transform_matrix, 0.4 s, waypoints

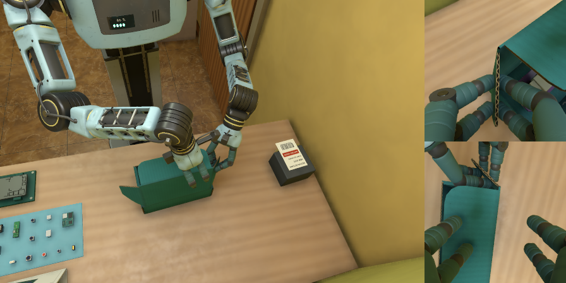R 513 20 241, 7 21 -98, 100 2 7, 71, tips 19 -45 131, 19 43 131, -19 43 131, -19 -35 131. L 499 106 164, 44 -47 -76, -73 -69 1, 0, tips 19 6 131, 19 -6 129, -19 -7 131, -19 5 131. Base. Camera 791 -126 915, -43 29 -86, 40 91 11
right matrix: -0.031 0.997 0.069 0.513 0.978 0.016 0.210 0.020 0.208 0.074 -0.975 0.241; gripper: 0.071; thumb: 0.019 -0.045 0.131; index: 0.019 0.043 0.131; middle: -0.019 0.043 0.131; ring: -0.019 -0.035 0.131
left matrix: 0.527 -0.728 0.439 0.499 -0.552 -0.686 -0.474 0.106 0.646 0.007 -0.763 0.164; gripper: 0.000; thumb: 0.019 0.006 0.131; index: 0.019 -0.006 0.129; middle: -0.019 -0.007 0.131; ring: -0.019 0.005 0.131
base: 0.000 0.000 0.000

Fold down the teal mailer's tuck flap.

right matrix: -0.031 0.997 0.068 0.513 0.977 0.016 0.211 0.020 0.209 0.073 -0.975 0.201; gripper: 0.070; thumb: 0.019 -0.043 0.131; ring: -0.019 -0.051 0.130
left matrix: 0.539 -0.721 0.435 0.500 -0.551 -0.692 -0.465 0.107 0.637 0.011 -0.771 0.165; thumb: 0.019 -0.019 0.115; index: 0.019 0.026 0.105; middle: -0.019 0.031 0.101; ring: -0.019 -0.029 0.105
